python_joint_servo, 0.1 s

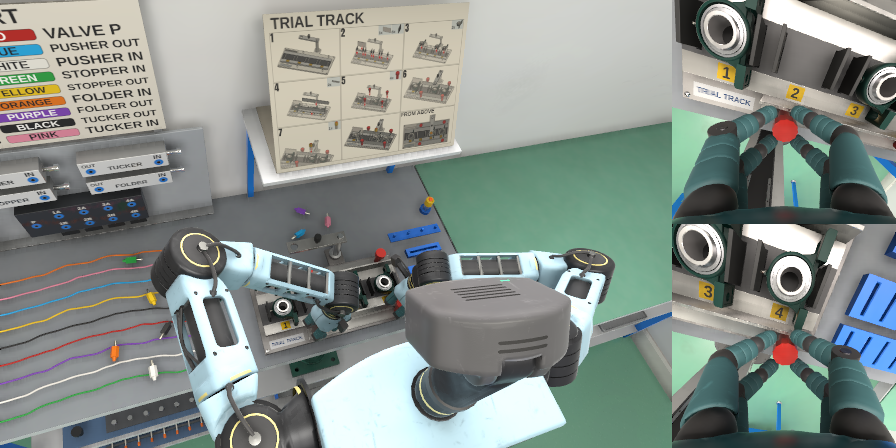R joints 51 63 -83 136 -127 82 -33, 311 -187 66, 7 0 -100, 29 -96 2, 13, tips 18 -15 131, 19 14 131, -19 15 131, -19 -14 131. L joints 94 14 -121 118 -106 63 35, 311 12 65, 7 0 -100, 28 -96 2, 14, tips 19 15 131, 19 -15 131, -19 -15 131, -19 15 131. Torso joints 791. Base. Camera -2 256 1107, 46 -29 -84, -30 -94 15
right.servo_j([0.884, 1.102, -1.450, 2.378, -2.211, 1.438, -0.569])
right.gripper.move(0.013)
right.move_thumb(0.018, -0.015, 0.131)
right.move_index(0.019, 0.014, 0.131)
right.move_middle(-0.019, 0.015, 0.131)
right.move_ring(-0.019, -0.014, 0.131)
left.servo_j([1.637, 0.239, -2.106, 2.065, -1.850, 1.102, 0.608])
left.gripper.move(0.014)
left.move_thumb(0.019, 0.015, 0.131)
left.move_index(0.019, -0.015, 0.131)
left.move_middle(-0.019, -0.015, 0.131)
left.move_ring(-0.019, 0.015, 0.131)
torso.move(0.791)
base.move(0.000, 0.000, 0.000)

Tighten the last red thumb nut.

right.servo_j([0.994, 1.103, -1.557, 2.377, -2.185, 1.409, -1.243])
left.servo_j([1.568, 0.274, -2.047, 2.063, -1.884, 1.177, 1.283])
